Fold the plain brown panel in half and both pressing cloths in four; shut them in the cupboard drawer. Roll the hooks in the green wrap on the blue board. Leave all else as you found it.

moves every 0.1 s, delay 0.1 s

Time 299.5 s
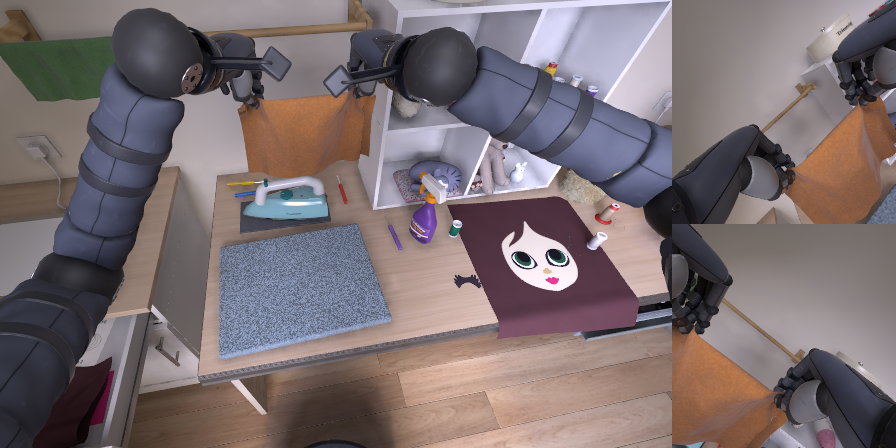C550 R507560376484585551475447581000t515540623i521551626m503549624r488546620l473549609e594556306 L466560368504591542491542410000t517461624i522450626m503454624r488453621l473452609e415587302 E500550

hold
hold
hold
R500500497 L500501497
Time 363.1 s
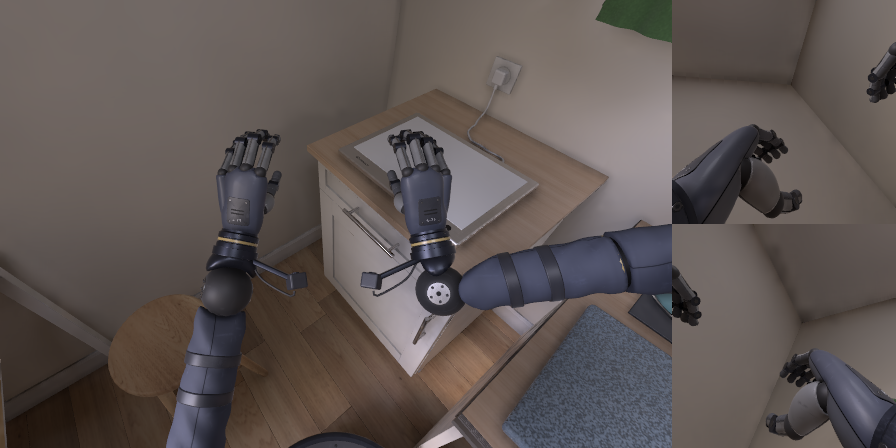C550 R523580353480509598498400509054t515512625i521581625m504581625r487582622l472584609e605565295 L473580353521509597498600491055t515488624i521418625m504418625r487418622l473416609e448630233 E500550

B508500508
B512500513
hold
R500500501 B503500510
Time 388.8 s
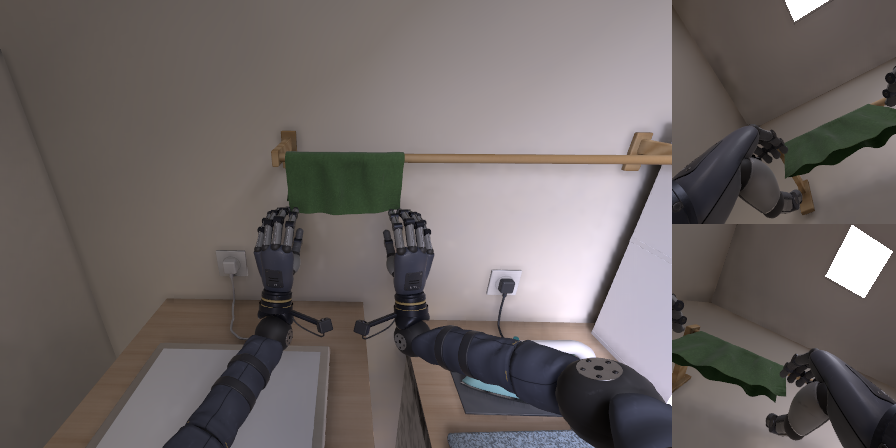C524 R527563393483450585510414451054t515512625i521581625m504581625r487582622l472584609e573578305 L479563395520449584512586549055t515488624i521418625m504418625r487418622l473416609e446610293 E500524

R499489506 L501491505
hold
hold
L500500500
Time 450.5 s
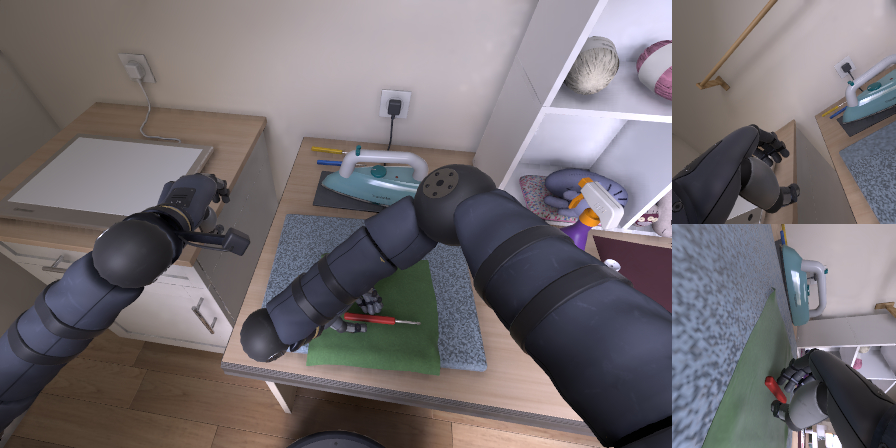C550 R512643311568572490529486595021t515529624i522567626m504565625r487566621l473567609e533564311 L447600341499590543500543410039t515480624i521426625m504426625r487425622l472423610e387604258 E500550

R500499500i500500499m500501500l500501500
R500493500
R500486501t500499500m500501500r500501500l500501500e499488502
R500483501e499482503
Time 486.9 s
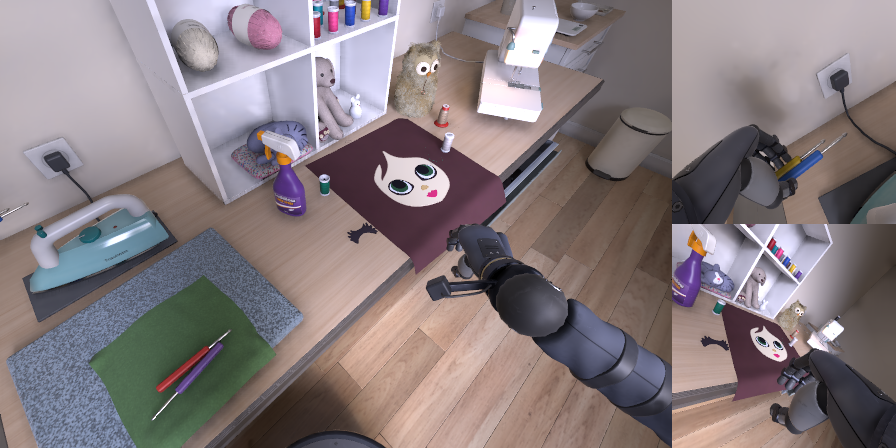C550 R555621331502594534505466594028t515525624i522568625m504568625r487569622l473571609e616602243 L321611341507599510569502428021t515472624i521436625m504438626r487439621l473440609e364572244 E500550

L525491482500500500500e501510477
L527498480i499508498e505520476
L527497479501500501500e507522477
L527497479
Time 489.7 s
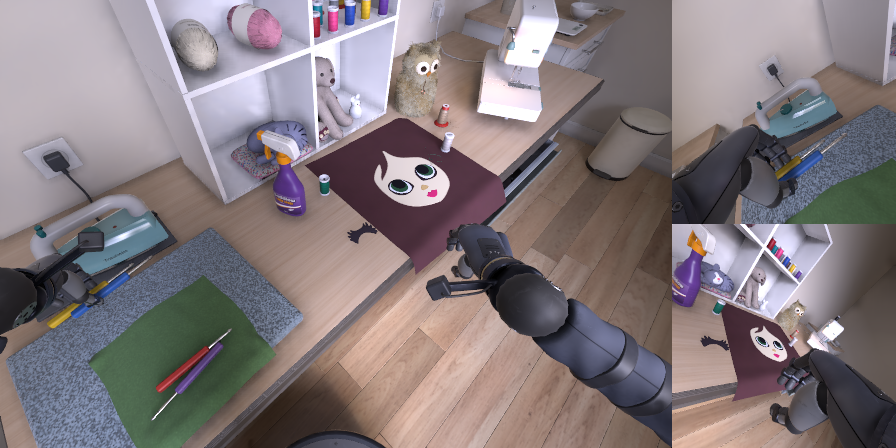C550 R555621331502594534505466594028t515525624i522568625m504568625r487569622l473571609e616602243 L393619312505599513572505430021t515472624i520436625m505438626r487439621l473440609e378597218 E500550

hold
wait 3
Lr501502499
hold
hold
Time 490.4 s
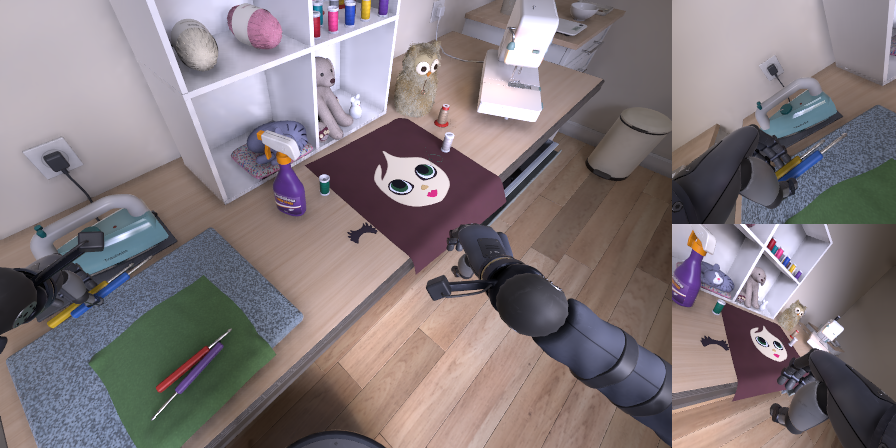C550 R555621331502594534505466594028t515525624i522568625m504568625r487569622l473571609e616602243 L393619312505599513572505430021t515472624i520436625m505438626r488439621l473440609e378597218 E500550

Lr500501500
hold
Li500508498
Lm500510495r500502499
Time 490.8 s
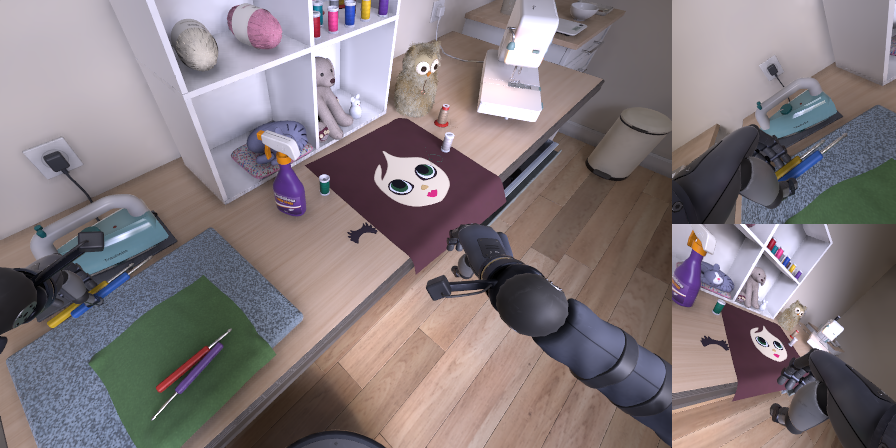C550 R555621331502594534505466594028t515525624i522568625m504568625r487569622l473571609e616602243 L393619312505599513572505430021t515472624i520436625m505438626r488438621l473440609e378597218 E500550

hold
hold
Lr500501500
hold
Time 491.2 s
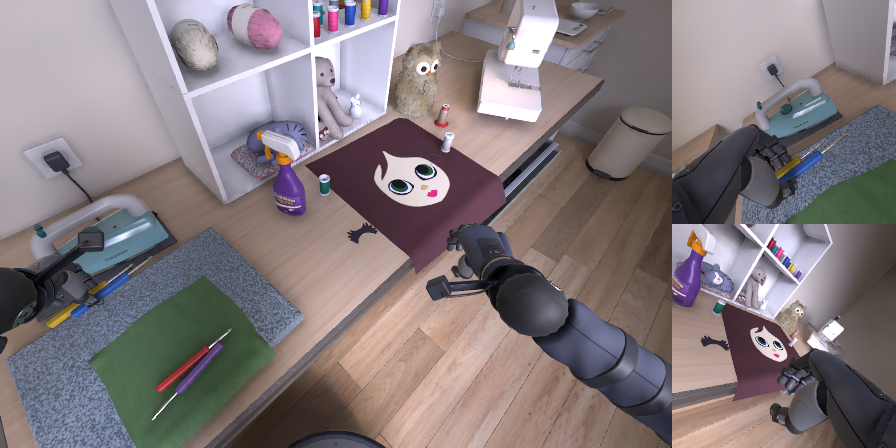C550 R555621331502594534505466594028t515525624i522568625m504568625r487569622l473571609e616602243 L393619312505599513572505430021t515472624i521436625m504438625r488439621l473440609e378597218 E500550

L501500500
Lr500502499
L501500501 B500500502
R499500501 L501500501 B500500503
R497500501 L501500501r500501500 B500500505
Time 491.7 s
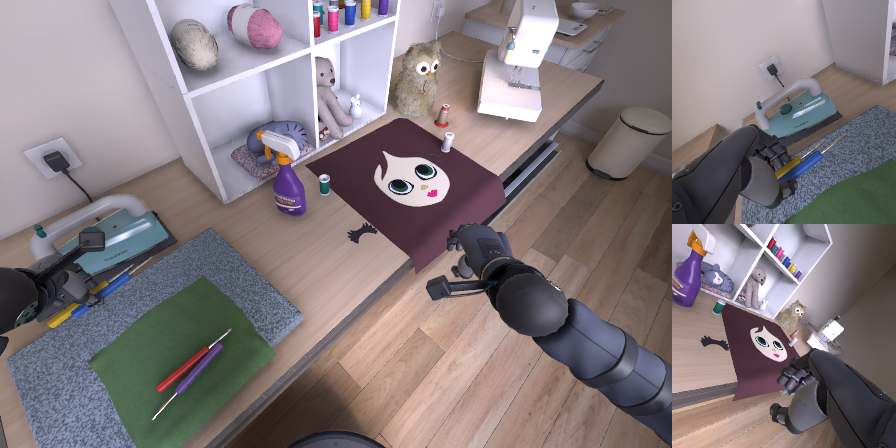C550 R555621331502594534505466594028t515525624i522568625m504568625r487569622l473571609e616602243 L394620312505599513572505430021t515472624i521436625m504438625r488439621l473440609e378597218 E500550

R497500501500499500500 L502500502 B500500506
R498500501 L503500503500501500500 B500500507
R498500501 L503499504 B500500508
R498500501 L504499505500501500500 B500500509
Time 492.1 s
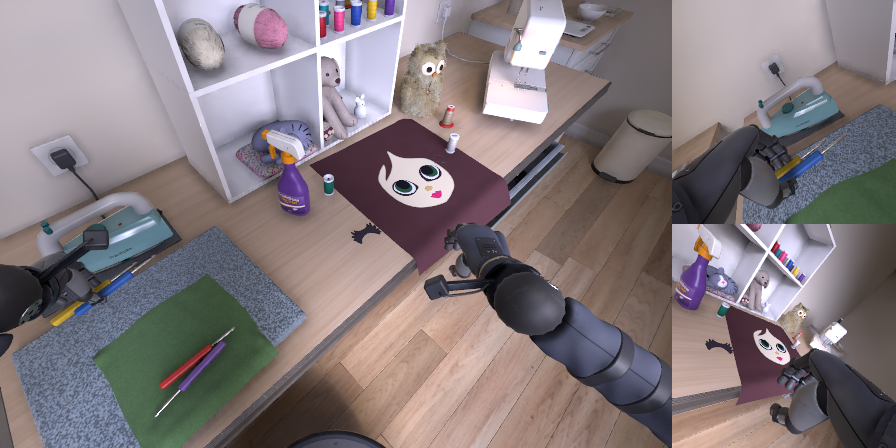C550 R554621331501594534504466594028t515525624i522568625m504568625r487569622l473571609e615602243 L395620313505599513571505430021t515472624i521436625m504438625r488439621l473440609e377598219 E500550

R498500501500499500500 L505500505500502500500 B500500510
R498500501 L506500506500502500500m500509496 B500500511
R498500501 L507500507500502500500 B500500512
R498500501 L508500508500502500500r501502499 B500500513
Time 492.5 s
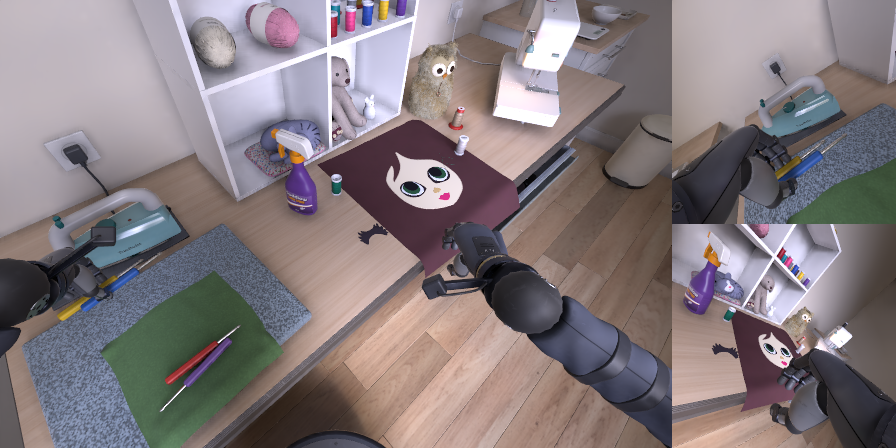C550 R553621332501594534503466594028t515525624i522568625m504568625r487569622l473571609e615603244 L397619316505599512570505428021t515472624i521436625m504438625r488439621l473440609e377598222 E500550

R498500501 L509500508500502500500 B500500514
R498500501500499500500 L509500508500503500500 B500500516
R498500501 L509500509500503500500r500501500 B500500517
L511499510500503500500 B500500517
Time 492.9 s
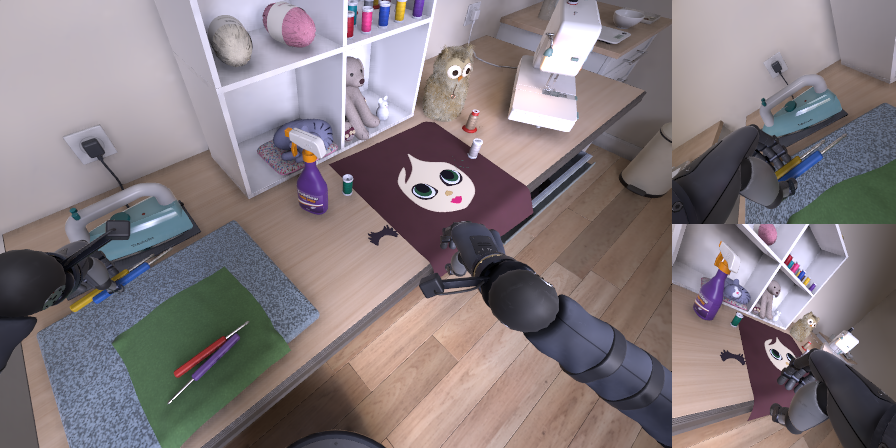C550 R552621332501594534503466594028t515525624i522568625m504568625r487569622l473571609e614603245 L400620319505599512567505426021t515472624i521436625m504438625r488439621l473440609e377598227 E500550

R499500500 L512499511500503500500 B500500517
R499500500 L513500512500504500500 B500500519
R498500501500499500500 L514500512500504500500 B500500520
R497499501 L514500511500504499500 B500500521
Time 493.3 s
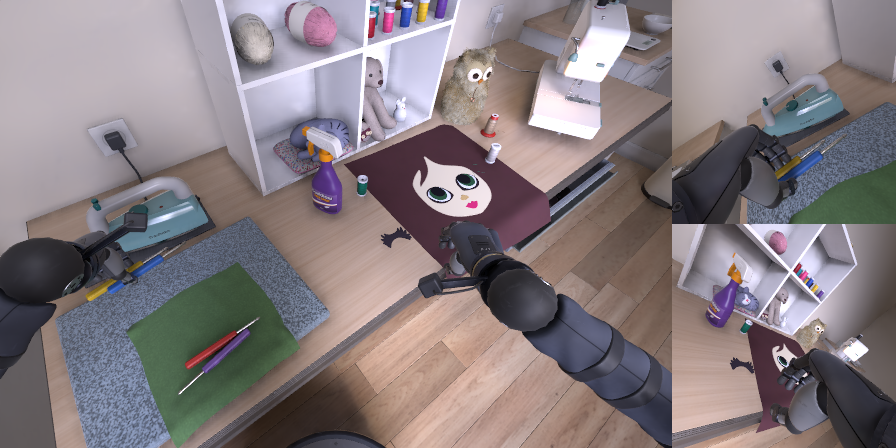C550 R551621332501594534503466594028t515525624i522568625m504568625r487569622l473571609e613604245 L405620324506599512563505423021t515472624i521435625m504438625r488439621l473440609e378600233 E500550

L515500512500504499500 B500500521
R499500500 L516500512500504500500 B500500522
L517499513500504500500e505503518 B500500522
R499500501 L517500513500504500500 B500500523
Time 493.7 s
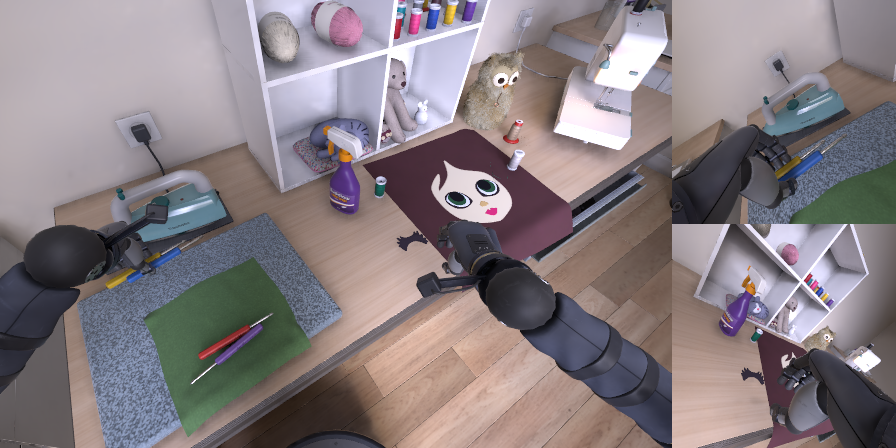C550 R550621333500594534502466594028t515525624i522568625m504568625r487569622l473571609e613604246 L412620329507599511559505419021t515472624i521435625m504438625r488439621l473440609e380602241 E500550

L518500513500504500500 B500500523
R499500500 L519500512501505500500 B500500524
R499500500500499500500 L519499512501505500500 B500500524
L519499512500505500500t500481494 B500500525
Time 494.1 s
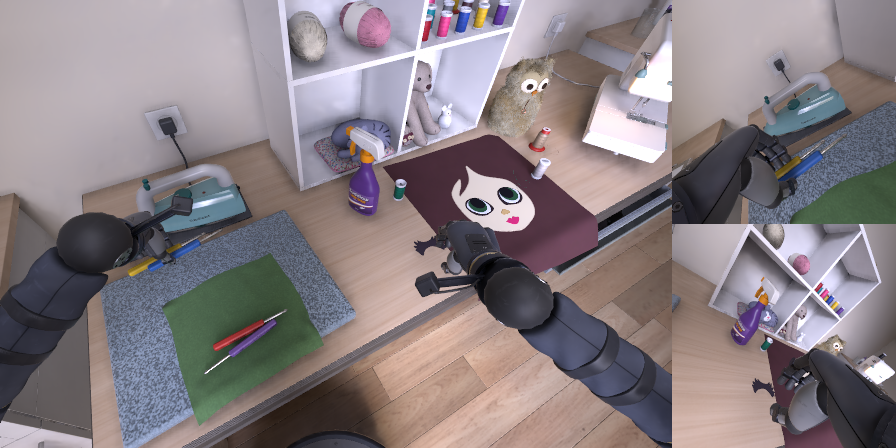C550 R550621333500594534502466594028t515525624i522568625m504568625r487569622l473571609e613604246 L420620334507599511553505416021t515472624i521435625m504438625r488439621l473440609e384604248 E500550

R499500500 L521500513500505500500 B500500525
L521500513500505500500 B500500525
L522500512500505499500 B500500525
L522500511500505499500 B500500525
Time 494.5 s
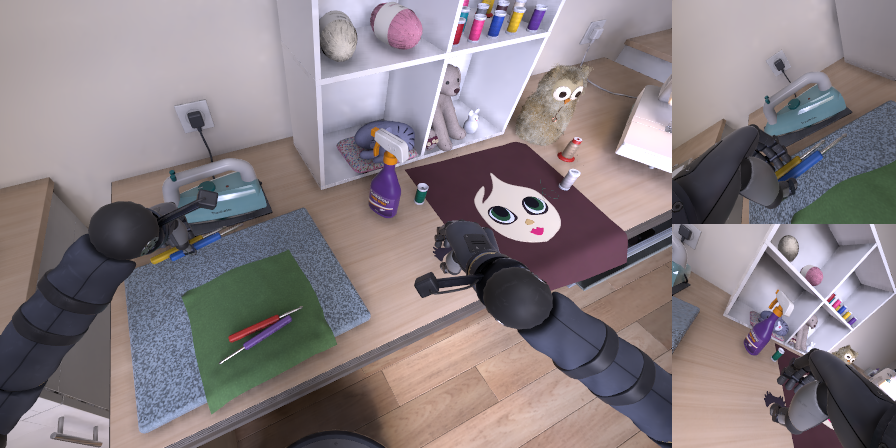C550 R550621333500594534501466594028t515525624i522568625m504568625r487569622l473571609e612605246 L428620340508599510547505412021t515472624i521435625m504438625r488439621l473440609e389607256 E500550

L522500511500505500500e511502517 B500500525
R499500501 L522499511500505500500e511501517 B500500526
L523499511500505500500e512502516 B500500526
L523500510500505500500 B500500525
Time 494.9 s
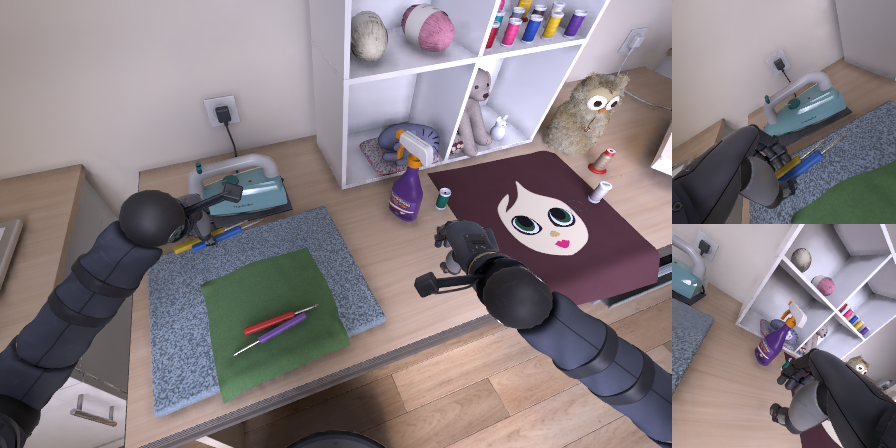C550 R549621333500594534501466594028t515525624i522568625m504568625r487569622l473571609e612605246 L438620345509599509540505409021t515472624i521435625m504438625r488439621l473440609e394608263 E500550

L523500509500505500500 B500500525
R501499499 L524499509501505500500 B500500525
L524500509501505500500 B500500525
L523500508500505499500 B500500524
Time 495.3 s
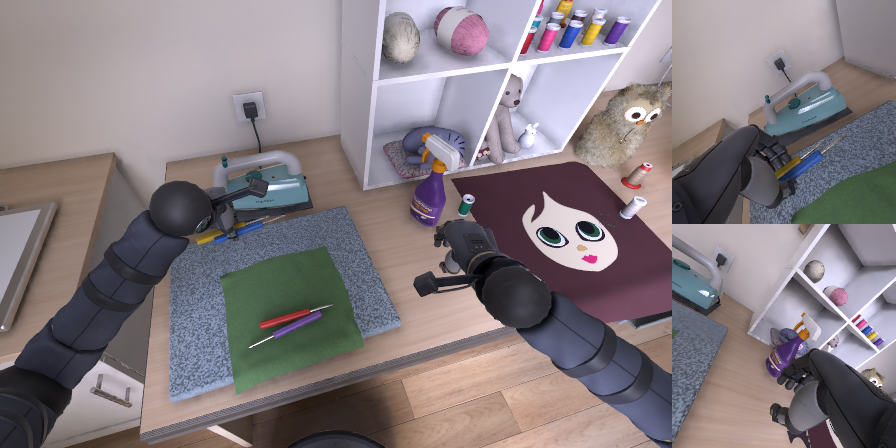C550 R549621333500594534501466594028t515525624i522568625m504568625r487569622l473571609e612605246 L448620349509599509533505406021t515472624i521435625m504438625r488439621l473440609e400609269 E500550

L523500508500505499500 B500500524
R501500500 L523500507500505500500 B500500523
L523500506500505500500 B500500523
R501500499 L523499506500505500500 B500500522
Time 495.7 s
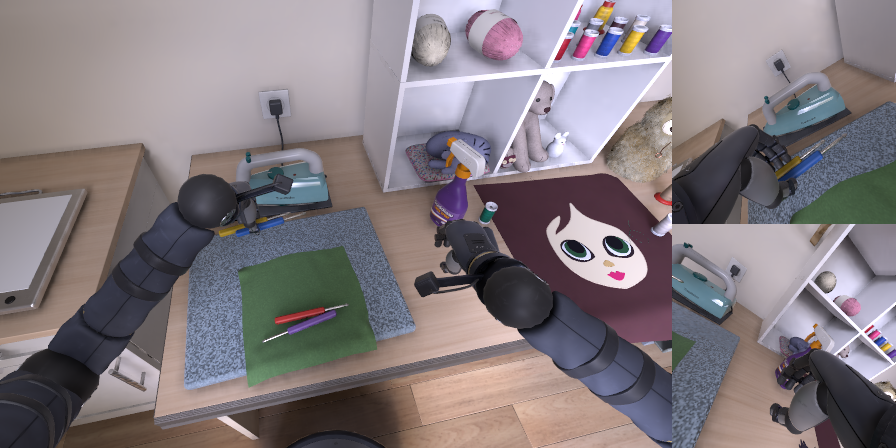C550 R550621333500594534501466594028t515525624i522568625m504568625r487569622l473571609e613604246 L458620352510599508526505404021t515472624i521435625m504438625r488439621l473440609e407610274 E500550

R501500499 L522500506500504500500 B500500522
L521499505500504500500 B500500521
R501500500500501500500 L521500504500504500500 B500500521
R501500499 L521499504501505500500e509497509 B500500520
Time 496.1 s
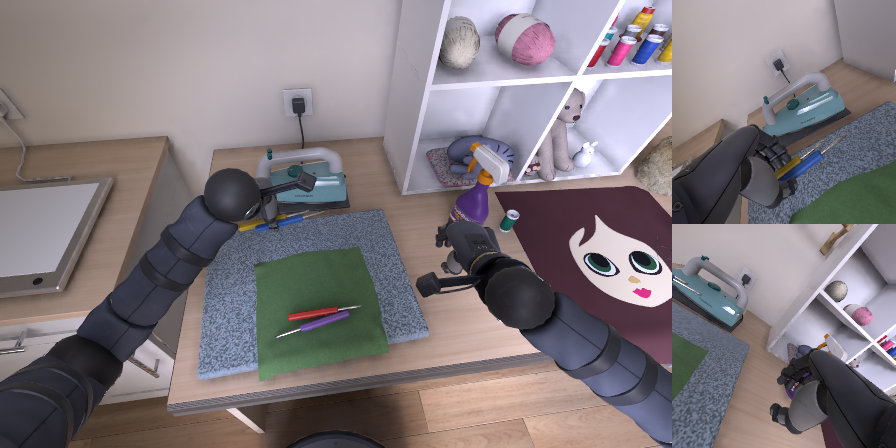C550 R550621333500594534501466594028t515525624i522568625m504568625r487569622l473571609e613604246 L467620354511599507520505402021t515472624i521435625m504438625r488439621l473440609e413610279 E500550

R502500499 L520500504501505500500 B500500519
R502500499 L519500503500504500500 B500500518
R502500499 L519500503500503500500 B500500517
L518499503500503500500 B500500516
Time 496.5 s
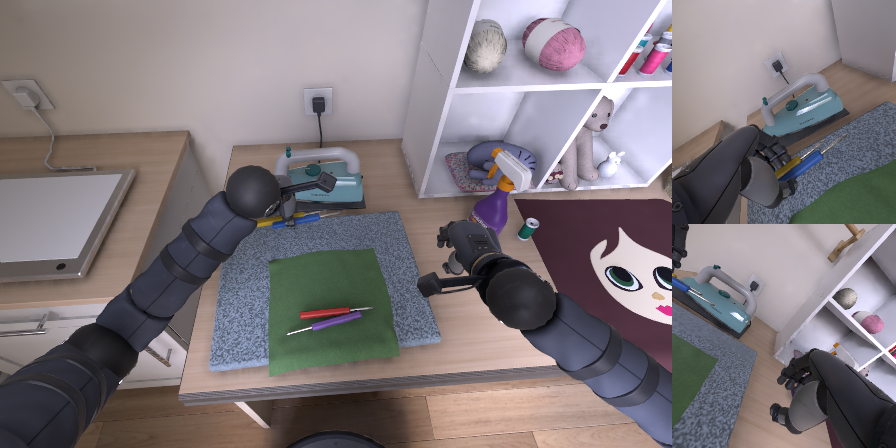C550 R551621333500594534502466594028t515525624i522568625m504568625r487569622l473571609e613604245 L476620356511599507513505401021t515472624i521435625m504438625r488439621l473440609e418609283 E500550

R502500499500501500500 L517499502500504499500 B500500515
L516499501500504499500 B500500515
R501500499 L515500501500503500500 B500500514
R502500499 L514500501500503500500 B500500512
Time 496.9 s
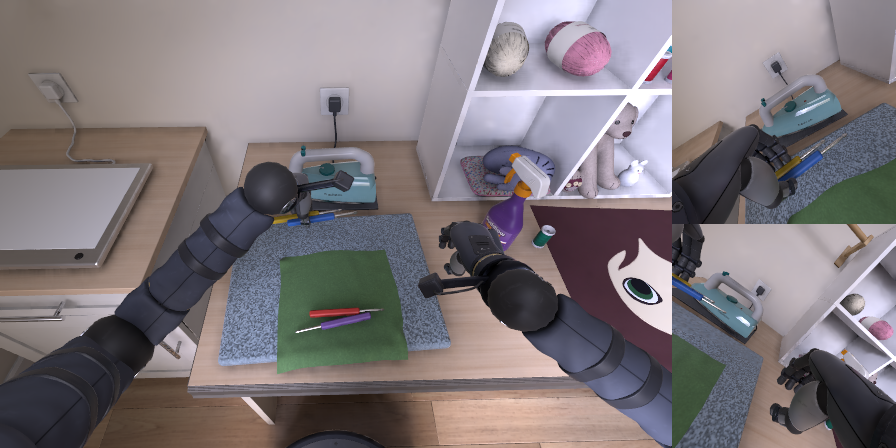C550 R551621332501594534503466594028t515525624i522568625m504568625r487569622l473571609e613604245 L484620357512599506508505400021t515472624i521435625m504438625r488439621l473440609e422609285 E500550

R503500499 L513500501500503500500 B500500511
R502500499500501500500 L513500501500502500500 B500500510
R501499499 L512500501500502500500 B500500509
R502500499 L510500501500502500500 B500500508
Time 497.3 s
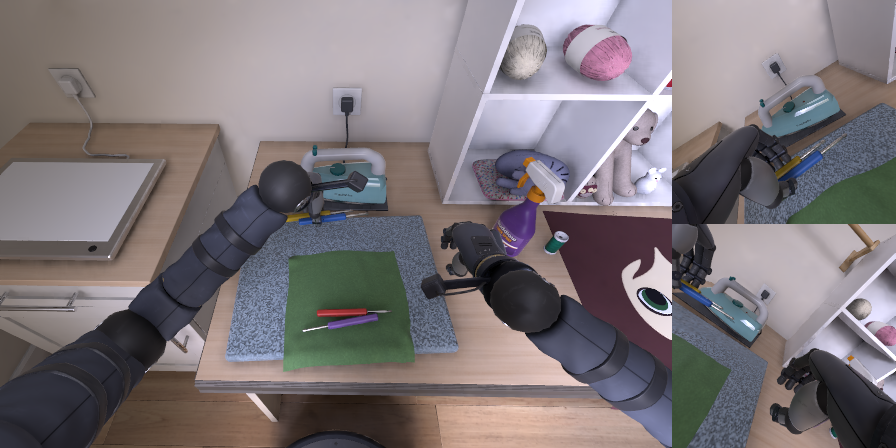C550 R552621332501594534503466594028t515525624i522568625m504568625r487569622l473571609e614603244 L490620358512599505504505400021t515472624i521435625m504438625r488439621l473440609e426608287 E500550

R502500499 L509499500500502500500 B500500507
R502500499 L508499500 B500500506
R502500498500501500500 L507500500500501500500 B500500504
R502500498 L506500500500502500500 B500500503
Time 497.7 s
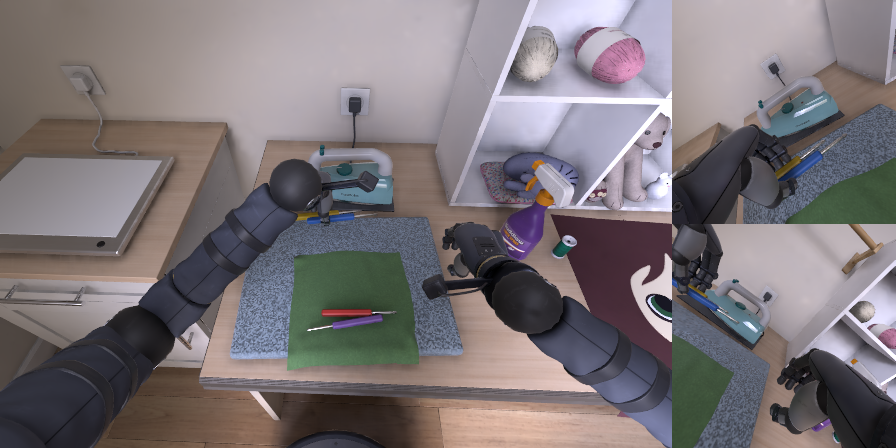C550 R553621332501594534503466594028t515525624i522568625m504568625r487569622l473571609e615603244 L494619358512599505502505400021t515472624i521435625m504438625r488439621l473440609e429608288 E500550

R502499499 L505500500
R502499499 L501500500
R502500499500501500500 L499500502 B498500500
R502500499 L499499505 B495500500
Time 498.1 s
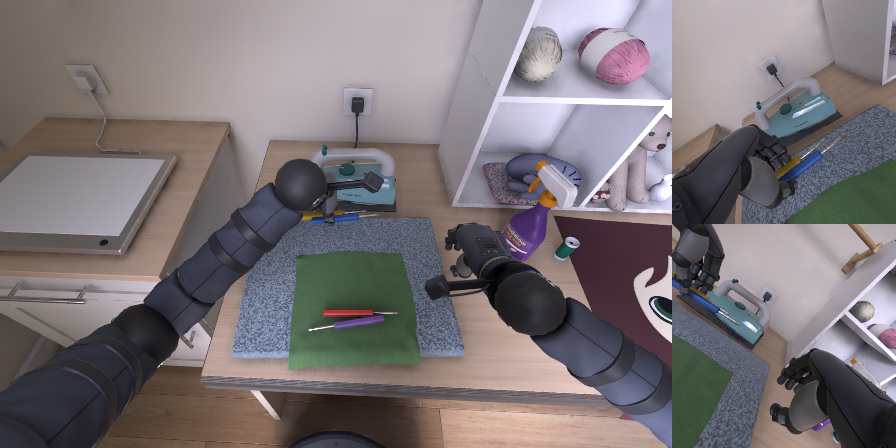C550 R554621331501594534504466594028t515525624i522568625m504568625r487569622l473571609e615602243 L496620358512599505500505400021t515472624i521435625m504438625r488439621l473440609e430608288 E500550

L500499508 B491500500
L500499510 B489500500
L500499512 B487500500
L500499512 B487500500
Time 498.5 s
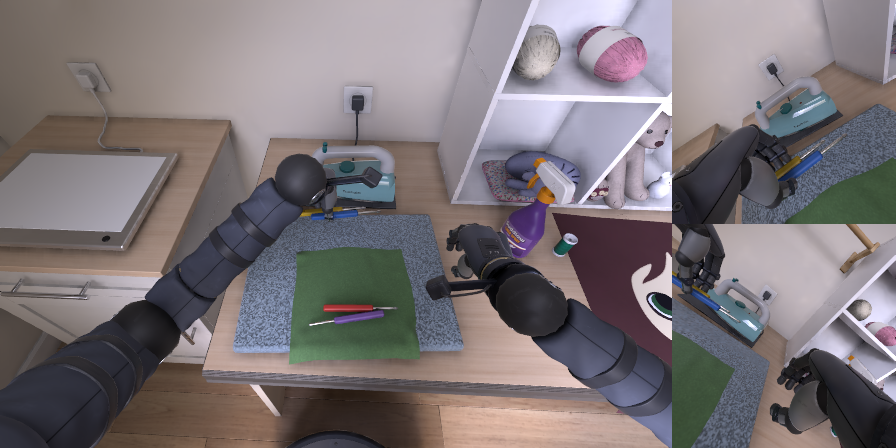C550 R555621331502594534505466594028t515525624i522568625m504568625r487569622l473571609e615602243 L495620361512599505500505400021t515472624i521435625m504438625r488439621l473440609e431607289 E500550

L500500511 B488500500
L500500509 B491500500
L500500506 B494500500
Lt500480494r499502499
